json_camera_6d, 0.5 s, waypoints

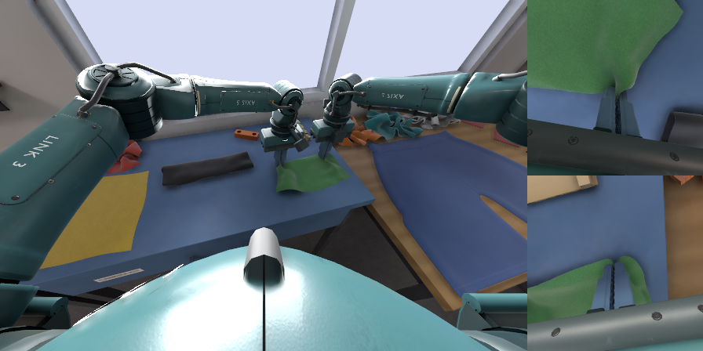R 198 -72 586, 0 66 75, 97 -19 17, 2. L 50 -41 561, -1 65 76, -97 19 -17, 3. Base. Head 0 49. Camera 1210, 0 -66 -75
{"right": {"position": [0.198, -0.072, 0.586], "rotation": [-0.260, -0.728, 0.634, 0.966, -0.193, 0.175], "gripper": 0.002}, "left": {"position": [0.050, -0.041, 0.561], "rotation": [0.250, 0.734, -0.632, -0.968, 0.185, -0.168], "gripper": 0.003}, "base": [0.000, 0.000, 0.000], "head": [0.002, 0.851]}

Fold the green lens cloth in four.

{"right": {"position": [0.206, -0.071, 0.590], "rotation": [-0.260, -0.728, 0.634, 0.966, -0.193, 0.175], "gripper": 0.029}, "left": {"position": [0.044, -0.037, 0.561], "rotation": [0.250, 0.731, -0.635, -0.968, 0.179, -0.174], "gripper": 0.029}, "base": [0.000, 0.000, 0.000], "head": [0.002, 0.851]}
